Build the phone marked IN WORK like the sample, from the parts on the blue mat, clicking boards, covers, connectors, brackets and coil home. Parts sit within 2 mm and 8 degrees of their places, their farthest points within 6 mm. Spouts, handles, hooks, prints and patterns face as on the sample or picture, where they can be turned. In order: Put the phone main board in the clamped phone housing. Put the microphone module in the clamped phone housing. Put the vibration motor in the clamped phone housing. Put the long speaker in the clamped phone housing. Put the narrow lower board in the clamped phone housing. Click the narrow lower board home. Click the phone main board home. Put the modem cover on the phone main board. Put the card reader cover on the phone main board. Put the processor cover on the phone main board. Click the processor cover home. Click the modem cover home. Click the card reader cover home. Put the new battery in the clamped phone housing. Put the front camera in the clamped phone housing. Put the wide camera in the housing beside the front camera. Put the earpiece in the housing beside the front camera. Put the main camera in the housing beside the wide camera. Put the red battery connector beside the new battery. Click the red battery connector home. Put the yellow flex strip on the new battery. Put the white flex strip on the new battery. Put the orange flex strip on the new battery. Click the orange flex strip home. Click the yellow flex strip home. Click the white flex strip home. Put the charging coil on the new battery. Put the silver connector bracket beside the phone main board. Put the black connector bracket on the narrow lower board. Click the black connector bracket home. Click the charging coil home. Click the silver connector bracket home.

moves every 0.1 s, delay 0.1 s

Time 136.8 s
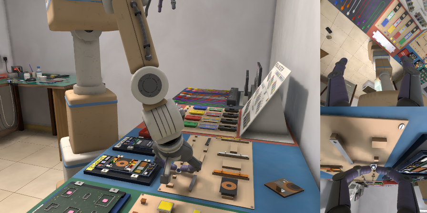C515 R513585406519578560405500530008t500487630i500512630e481476388 L506466573500600500543500410126t500575646i500426647e453390593

hold
hold
R498491500
R498484502499501501500
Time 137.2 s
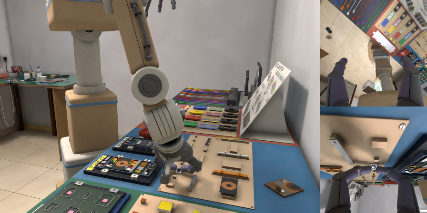C515 R513585406519578560405500530008t500487630i500512631e481475387 L506466573500600500543500410126t500575646i500426647e453390593

R498480508498506506500
R498480515497513511500
R497486521495518515500
R497493525494522517500
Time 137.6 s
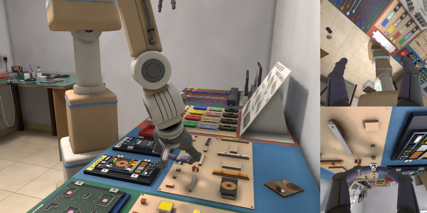C515 R512578410517582554410491543008t500487630i500512631e485462382 L506466573500600500543500410126t500575646i500426647e453390593

R497496526494524517500
R497497527493525516500
R496498526492525515500
R497498526492525514500
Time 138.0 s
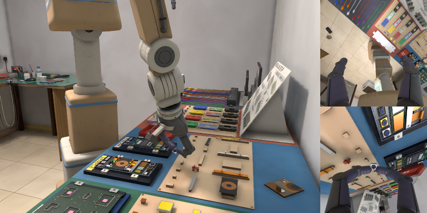C515 R511577421513591540435478573008t500487630i500512631e488459382 L506466573500600500543500410126t500575646i500426647e453390593

R497498526492526513500
R497498526492527512500
R497498526491527511500
R497498526491527510500
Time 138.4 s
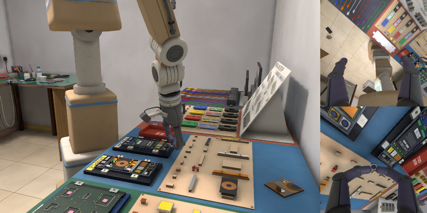C515 R510577431508597524473479594008t500487630i500512631e488466385 L506466573500600500543500410126t500575646i500426647e453390593

R497498527490528509500
R496499526490527507500
R497500524490525506500i500494496
R498503519491521504500
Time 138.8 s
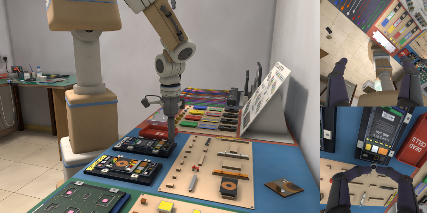C515 R509577442503600508514492599008t500487630i500512631e490479394 L506466573500600500543500410126t500575646i500426647e453390593

R498507512494514503500
R497510506497506502500
R498507502
R498502500
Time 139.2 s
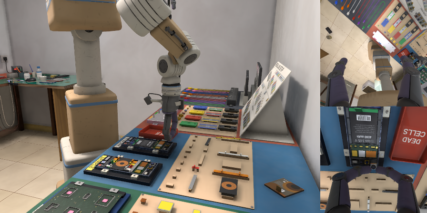C515 R508581446500600500530500595008t500487630i500512631e491486400 L506466573500600500543500410126t500575646i500426647e453390593

hold
hold
hold
R499500501500501499500
R499501501
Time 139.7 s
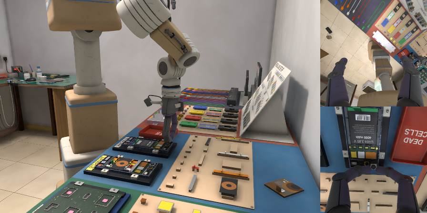C515 R508581446500600500530500595008t500487630i500512631e490486400 L506466573500600500543500410126t500575646i500426647e453390593

R498502500500500500500
R498503500
R499503501
R499503501
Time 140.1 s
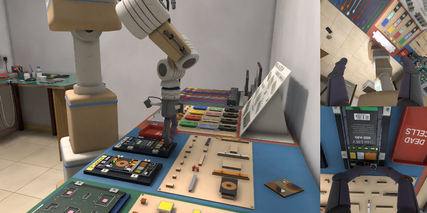C515 R508583446500600500531500595008t500487630i500512631e490487401 L506466573500600500543500410126t500575646i500426647e453390593

hold
R499498500
hold
R499499500
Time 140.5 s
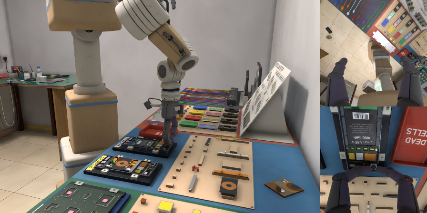C515 R508583447500600500531500595008t500487630i500512630e490487401 L506466573500600500543500410126t500575646i500426647e453390592

hold
hold
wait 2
Ri500495498
Rt500502499i500497499
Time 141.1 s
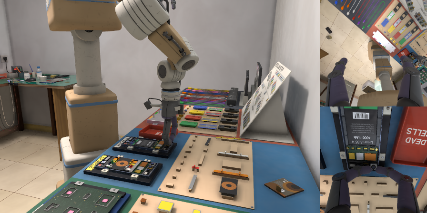C515 R508583446500600500531500595008t500487630i500512630e490487401 L506466573500600500543500410126t500575646i500426647e453390593

Rt500499500i500501500
Rt500497500i500502500
Rt500495500i500505500
hold
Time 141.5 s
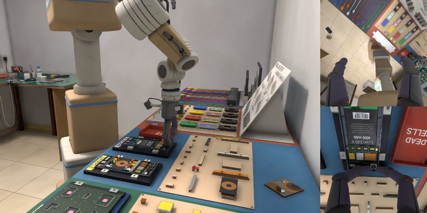C515 R508583446500600500531500595011t500486630i500513631e490487401 L506466573500600500543500410126t500575646i500426647e453390593

hold
Rt500498501
hold
R499494500t500498501
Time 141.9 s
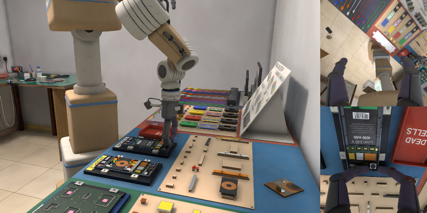C515 R508583447500600500531500595018t500483630i500517631e490487401 L506466573500600500543500410126t500575646i500426647e453390593

R499487500
R501483495500494500500t500499500
R503484487500484500500t500501500
R506489480500476500500
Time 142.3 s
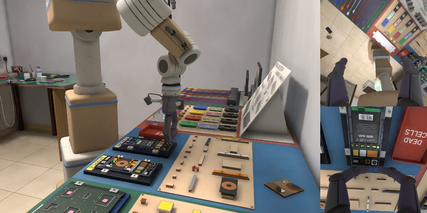C515 R509578444500600500521500598019t500481630i500517631e492483398 L506466573500600500543500410126t500575646i500426647e453390592

R507495476500471500500
R509498474500470500500
R509498474500470500500
R509498474500469500500
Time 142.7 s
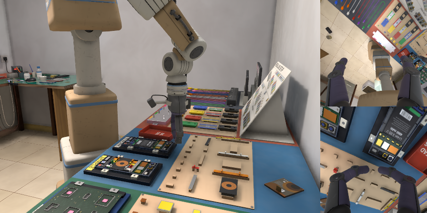C515 R513577433500600500478500597018t500482630i500517631e494475392 L506466573500600500543500410126t500575646i500426647e453390593

R509498474500468500500
R509498474500469500500
R508498474500469499500
R508498474500469499500
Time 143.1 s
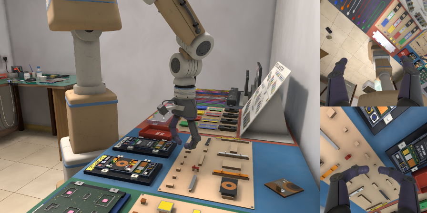C515 R518577422500600500436500577018t500482630i500517631e495468389 L506466573500600500543500410126t500575646i500426647e453390593

R508498474500469500500
R509498477500471500500
R507498479500475500500
R505498483500480499500
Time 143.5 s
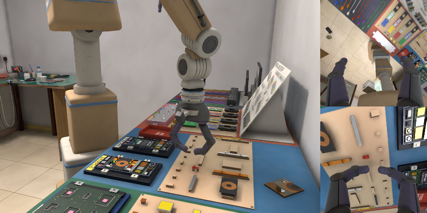C515 R522577411500600500410499544018t500482630i500517631e496464387 L506466573500600500543500410126t500575646i500426647e453390593

R503498489500486499500
R500498494500492500500
hold
R499498500499499500500
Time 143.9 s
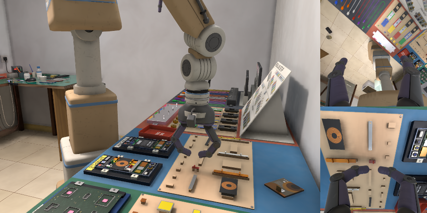C515 R523577408500600501405500531018t500482630i500517631e496462387 L506466573500600500543500410126t500575646i500426647e453390593

hold
Rt500501500i500498500
R499503500t500502499i500497499
R499511500t500506497i500491496
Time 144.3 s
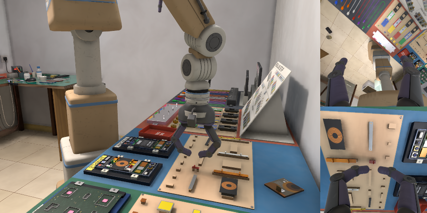C515 R523577408500600500405500531016t500483630i500516631e496463387 L506466573500600500543500410126t500575646i500426647e453390593

R498516500500501499500t500502499i500496498
R498516500t500506497i500491495
R498510500t500500501i500499500
R499503501500500500500t500504499i500493498
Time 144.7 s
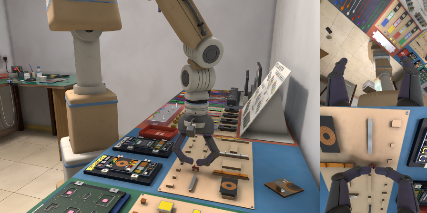C515 R523584408500600500405500531003t500488628i500508627e495469390 L506466573500600500543500410126t500575646i500426647e453390593

Rt500498502i500505504
hold
Rt500499502i500503503
Rt500505501i500496501
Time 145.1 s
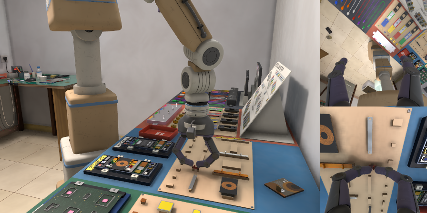C515 R523584408500600500405500531008t500487630i500511630e495469390 L506466573500600500543500410126t500575646i500426647e453390593

Ri500495500
Rt500505500i500495500
Rt500504500i500496500
Rt500501498i500497498
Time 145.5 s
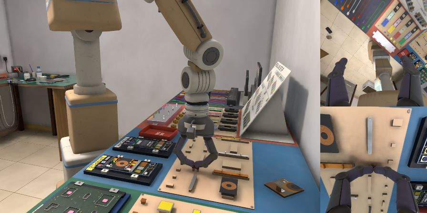C515 R523584408500600500405500531000t500492631i500507631e495469390 L506466573500600500543500410126t500575646i500426647e453390593

Rt500502497i500495496
hold
Rt500503498i500495497
hold
R499495500
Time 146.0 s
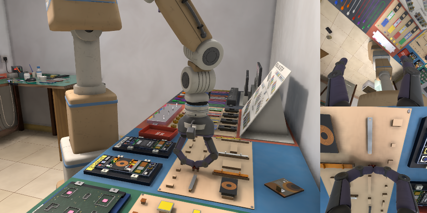C515 R523584408500600500405500531000t500492629i500507630e495469390 L506466573500600500543500410126t500575646i500426647e453390593

R499488501
R494483506
R486482515
R478486525
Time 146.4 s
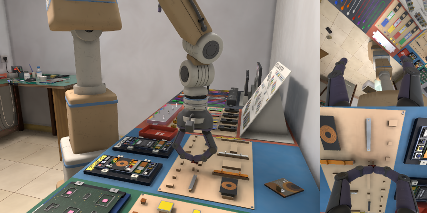C515 R521579411500600500405500531000t500492630i500507630e495464387 L506466573500600500543500410126t500575646i500426647e453390593

R472492533
R468496537
R467498537
R467499538
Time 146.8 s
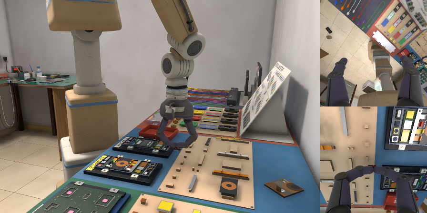C515 R508577425500600500405500531000t500492630i500507630e494467388 L506466573500600500543500410126t500575646i500426647e453390593

R468499538
R471500534
R474501530
R481503521
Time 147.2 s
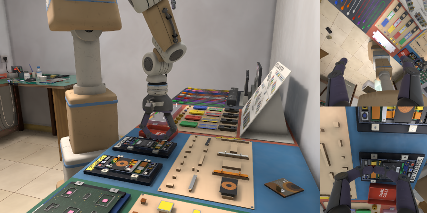C515 R495577440500600500405500531000t500492630i500507630e491476392 L506466573500600500543500410126t500575646i500426647e453390593

R490507511
R495507504
hold
hold
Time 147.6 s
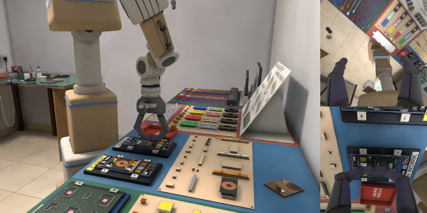C515 R493580443500600500405500531000t500492630i500507630e490480394 L506466573500600500543500410126t500575646i500426647e453390592

hold
R499500501
R499501501
R499502501
R499503501
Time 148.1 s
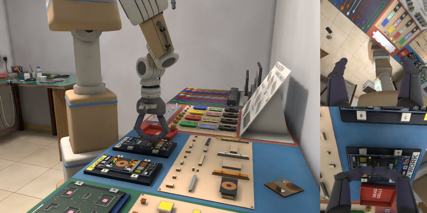C515 R493581443500600500405500531000t500492630i500507630e490480394 L506466573500600500543500410126t500575646i500426647e453390593

R498503500
R498503500
R499502500
hold
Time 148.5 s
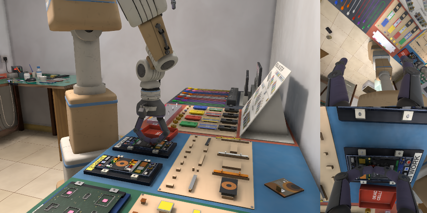C515 R493583443500600500405500531000t500492630i500507630e489481394 L506466573500600500543500410126t500575646i500426647e453390593

hold
Rt500503499
Rt500501500i500497499
Rt500499500i500501500
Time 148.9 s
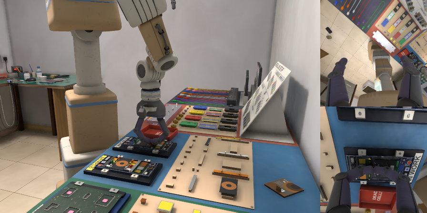C515 R493583443500600500405500531000t500492630i500507630e489481394 L506466573500600500543500410126t500575646i500426647e453390593

Rt500497500i500502500
Rt500495500i500505500
Ri500505500
Ri500504500
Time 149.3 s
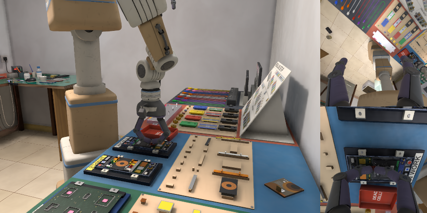C515 R493583443500600500405500531006t500488630i500511630e489481394 L506466573500600500543500410126t500575646i500426647e453390592

hold
hold
R499497501
R499493500
R499490500
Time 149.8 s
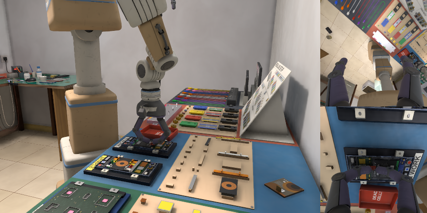C515 R493582443500600500405500531009t500487630i500513630e489481394 L506466573500600500543500410126t500575646i500426647e453390593

R499490500
R499493501
hold
hold
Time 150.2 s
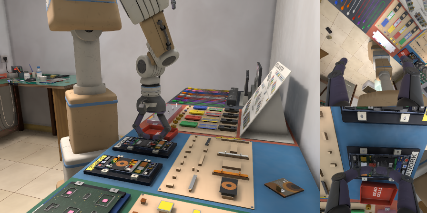C515 R493579443500600500405500531009t500487630i500513630e490479394 L506466573500600500543500410126t500575646i500426647e453390593

Rt500502500i500499500
R499499500500503500500t500506500i500495500
R499498500500508500500t500505500
R499498501500515500500t500504500i500495500
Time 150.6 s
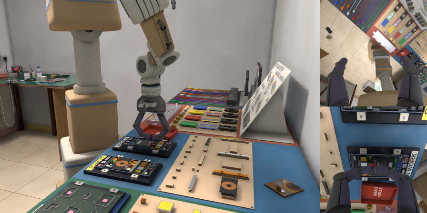C515 R493579443500600500407500536001t500491630i500509631e490479393 L506466573500600500543500410126t500575646i500426647e453390593

R500499501500521500500t500503500i500495500
R501499500500525500500t500499500i500499500
R500499500500528500500t500503498i500493496
R501499501500530500500t500502499i500496498
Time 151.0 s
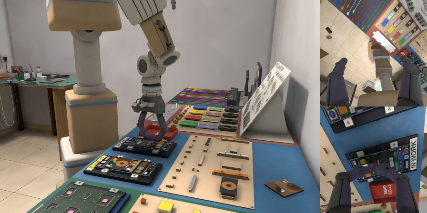C515 R494579443500600500426500567000t500492630i500506630e489480393 L506466573500600500543500410126t500575646i500426647e453390593

R501499501500530500500t500507496i500489493
R501499501499530500500t500504498i500494497
R501499501499530499500t500501500i500498499
R501499501500530499500
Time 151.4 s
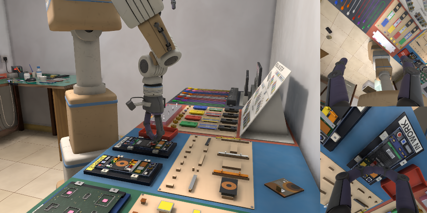C515 R495579443500600500463500593000t500493630i500506630e487482394 L506466573500600500543500410126t500575646i500426647e453390593

R500499500500529500500t500501499
R501498500500530500500t500501499
R501499501500529500500
R501501501500527500500t500501499
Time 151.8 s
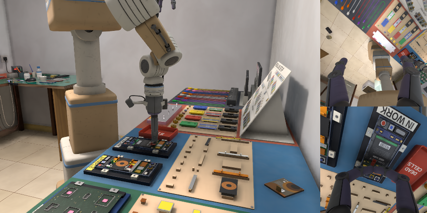C515 R496579443500600500505500600000t500493630i500506630e485483394 L506466573500600500543500410126t500575646i500426647e453390593

R501503501500523500500
R500506500500516500500i500498498
R499510501500509500500
R499509501500504499500
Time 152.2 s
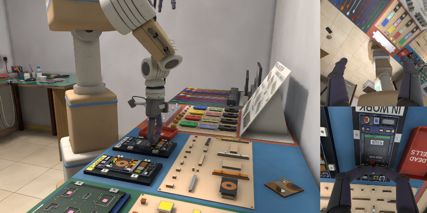C515 R496582443499600500530500595000t500493630i500506630e483485395 L506466573500600500543500410126t500575646i500426647e453390593

R499507500i500498499
R499506500
R499508501t500505498i500490494
R499509501t500508497i500486491
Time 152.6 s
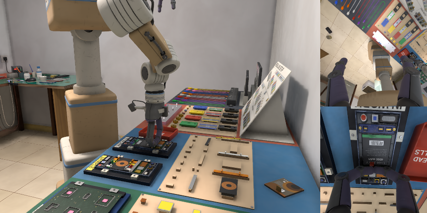C515 R496585443500600500531500595000t500493626i500506629e482486395 L506466573500600500543500410126t500575646i500426647e454390592

R499510501t500507498i500488493
R499510501t500505500i500491496
Rt500503502i500495499
Ri500496500
hold
